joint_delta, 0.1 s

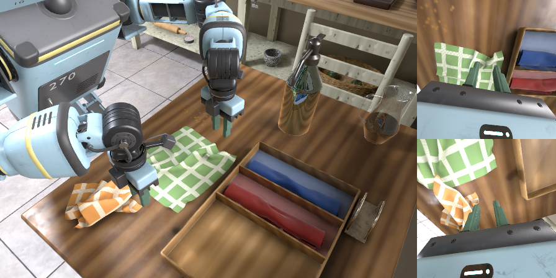R joints 130 34 -89 85 94 -95 -29, 591 -192 858, 0 -1 -100, 98 -17 0, 30. L joints 133 18 -95 73 -82 90 -46, 612 100 857, 0 1 -100, 99 -17 0, 30. Torso joints 282. Base. Camera 961 -422 1446, -43 56 -71, 80 60 0

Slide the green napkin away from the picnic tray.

R489476498479492509492500 L490490496480494493499500 B500500500
